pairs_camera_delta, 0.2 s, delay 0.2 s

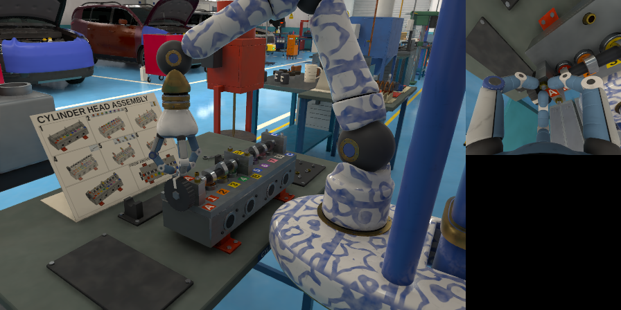R -122 44 773, 0 97 23, 99 4 -15, 17, tips 0 -17 132, 14 8 132, -15 8 133. Base. Camera 507, 2 -93 -37

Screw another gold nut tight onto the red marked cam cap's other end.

position x=+0 y=+2 z=+1 rotation rx=-0.3 ry=-3.7 rz=-0.8 grip=-17 thumb thumb_x=+0 thumb_y=+5 thumb_z=+0 index index_x=-4 index_y=-2 index_z=+0 middle middle_x=+5 middle_y=-2 middle_z=+0 | base forward=+0 left=+0 turn_left=+0.0
